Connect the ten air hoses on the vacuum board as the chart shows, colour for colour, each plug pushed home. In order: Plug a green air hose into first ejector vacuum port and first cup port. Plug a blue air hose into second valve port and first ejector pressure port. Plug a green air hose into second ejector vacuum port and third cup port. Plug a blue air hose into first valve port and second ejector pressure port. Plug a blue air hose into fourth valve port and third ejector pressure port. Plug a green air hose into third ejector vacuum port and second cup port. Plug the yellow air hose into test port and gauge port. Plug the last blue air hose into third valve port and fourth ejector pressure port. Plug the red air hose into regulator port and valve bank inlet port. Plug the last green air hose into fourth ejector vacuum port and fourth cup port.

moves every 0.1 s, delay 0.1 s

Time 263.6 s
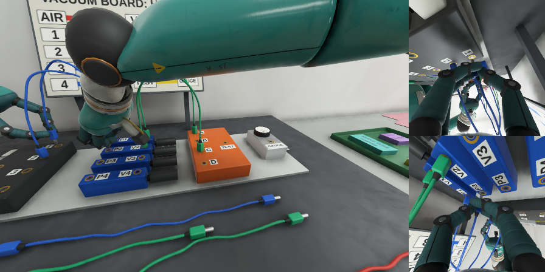C528 R445541324449571549456528415000t500492644i512497643m488514647e548489283 L403542330571570506516475596000t500509645i512501643m488488646e379470260 E500529

R500507500 L500503500
R500506500e499501500 L500505500
R500504500e500499501 L500506500
Rt500513493i500496497m500481491 L500506500
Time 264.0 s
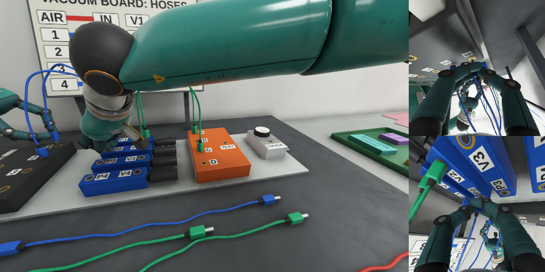C528 R445543324449570549456529415000t500492645i512497643m488513647e548490283 L404543330571570506516475596000t500509645i512501643m488488646e380471261 E500529

Rt500516492i500493496m500478490 L500505500
Rt500520489i500491494m500476488 L500503500t500487494i500503498m500518492
Rt500522487i500489493m500474486 Lt500484492i500506497m500520491
Rt500525485i500487492m500471485 Lt500481490i500508496m500522489
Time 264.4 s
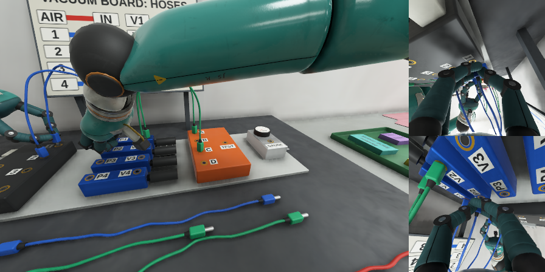C528 R445543324449570550456529415000t500492644i512496642m488513647e548489283 L403544330571570506516475595000t500509645i512501642m488488646e380472261 E500529

Rt500527483i500485491m500469483 Lt500476487i500511494m500526487
R500506501i500486491 L500506500t500474485i500512493m500528485
R500511501 L500511500t500473483i500512492m500529484
R500515500 L501515500i500512492
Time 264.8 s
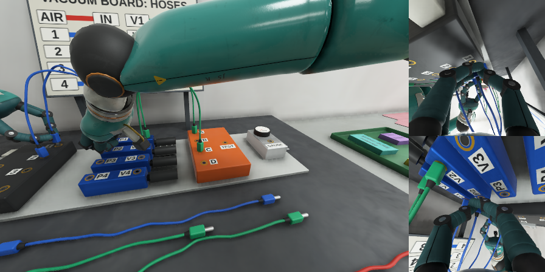C528 R445544324449570550456529415000t500493644i512495642m488513647e547491283 L403545330571570506516475595000t500508644i512504641m488488646e380473261 E500529

R501516500 L501517500m500530484
R500514501 L501517500t500471481m500527488e505506505
Rt500528481m500471485 Le503503504
hold
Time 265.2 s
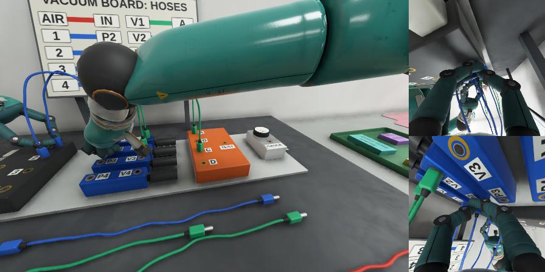C528 R444546324448569550456529415000t500493644i512495642m488513647e547492283 L403547330572569507516474595000t500507644i512504641m488487646e381475263 E500529

hold
R501505501 L500505500
R501500501 L500499500
R500499501 L501498501
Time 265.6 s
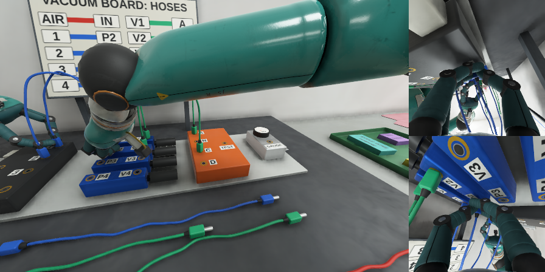C528 R444546324448570550456528415000t500494643i512495642m488513647e547492283 L403547330571570506516475596000t500507643i512504641m488487646e381474262 E500529

R501498501 L500498501
L500498500t500473482m500529485
L500498500500500500500t500475484i500510494m500528486
Lt500481489i500506497m500524489
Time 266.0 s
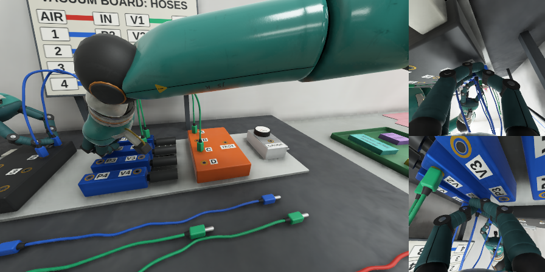C528 R445545324449571549457528415000t500494643i512495642m488514647e548491283 L404546330571570506517476596000t500506643i512504641m488486647e381472261 E500529

Lt500483491i500504498m500522491
Rt500521488i500490494m500476489 Lt500486493m500518493
R501500500t500507496i500496498m500491497 L500500500t500495498i500502499m500506498
R501501500t500499500i500501500m500501500 L500501500t500500499i500500499m500500499
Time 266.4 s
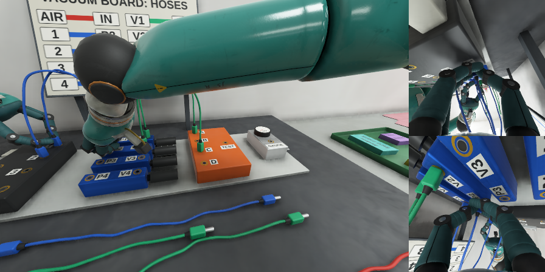C528 R445545324449571549457529415000t500494643i512495642m488514648e548491283 L404546330571570506517476596000t500507644i512503642m488485648e381472261 E500529

Rt500498500i500502500m500502500 Lt500502499i500499499m500498499
Rt500497500i500503500m500502500 Lt500503499i500498499m500498499
R500503499t500497500i500504500m500503499 Lt500504500i500496501m500497500
R501501498t500491501i500517503m500506499 L499501499t500508501i500485504m500494500
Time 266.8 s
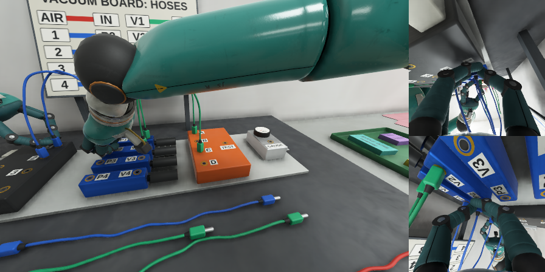C528 R445545324449570550456529415000t500491644i512497642m488518648e547491283 L404546330571570506516475596000t500509643i512502641m488482647e381473262 E500529

R506494493t500491501i500519504m500505498 L492494498t500509502i500483505m500496500
R511485488t500493501i500516503m500501499 L485485496i500485504m500500499
R514479483t500496501i500509502m500498500e517487506 L479479495t500504501i500491502m500503499
R517477481499499499500m500497500 L477477492500500501500i500495501
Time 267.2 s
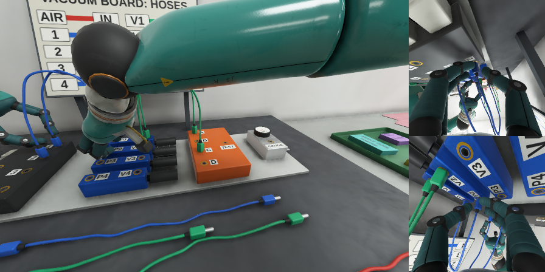C528 R448541320449570550456529415019t500482645i512515645m488522646e553488284 L399542329571570506517475596019t500518645i512485646m488479647e380471260 E500529

R524477481497496497500 L482478483499500504500
R530478483494493494500 L491481474498501508500t500501500
R532484487492490492500t500499500 L502489467498501511500
R530492491491489490500i500501500 L511496463498501513500
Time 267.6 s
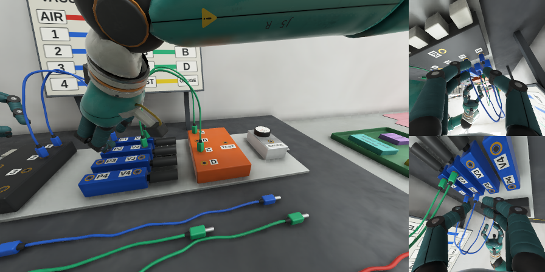C528 R459531312450576542464526411021t500481645i512518646m488519647e564479286 L393533321565576504519478596021t500520645i512482646m488480646e372458249 E500529

R529496493491488489500e518475501 L516500462498501513500
R528496493491487488500 L519500463498501514500
R528496493492487488500 L522500467498501514500
R527496492492488488500 L524500472497501514500e498484484
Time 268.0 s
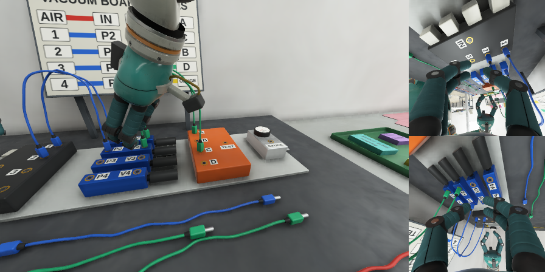C528 R470529309457587526482520404022t500480645i512519646m488519647e570471286 L398533307550586502523484596021t500520645i512482646m488481646e368450237 E500529

R526496492493488488500 L525501476497500514500
R525496492493488487500 L527500480497500514500
R525497491494488486500 L528501482497501514500
R525498490495487486500 L529501485498501514500
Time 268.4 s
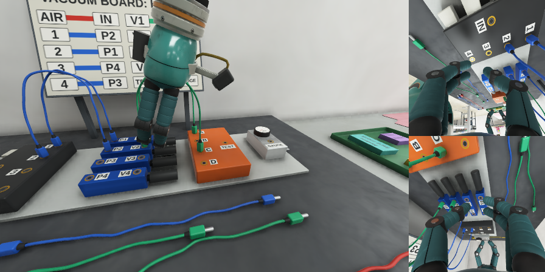C528 R484527304473596507504509400022t500480645i512519646m488519647e573465286 L410533295529596499527493596021t500520645i512482646m488481646e368444233 E500529

R527499490495487486500 L529502487498500513500
R530500490496487486500 L530503488498500512500
R532502490497487487500 L531505491498500510500
R535504490498487487500 L531506493498499509500e520491532
